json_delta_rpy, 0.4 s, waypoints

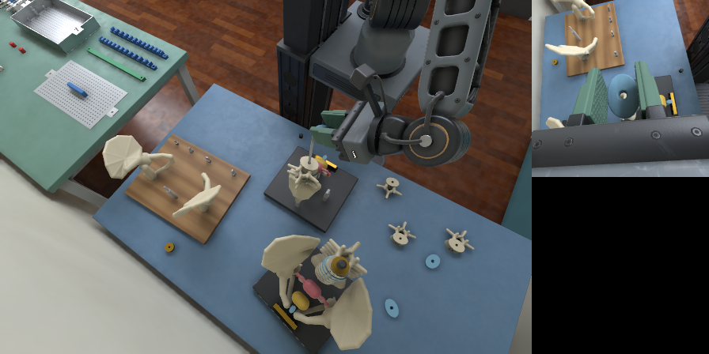R 124 -402 434, -86 -8 -50, -9 100 0, 31. Base. Camera 248 -677 868, -31 27 -91, 77 63 -7

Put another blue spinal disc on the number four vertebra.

{"arm": {"position": {"x": -21.8, "y": -2.4, "z": -8.5}, "rotation": {"roll": 0.1, "pitch": 0.5, "yaw": 0.7}, "grip": 0.00}, "base": {"forward": 0.1, "left": 0.0, "turn_left": 0.0}}
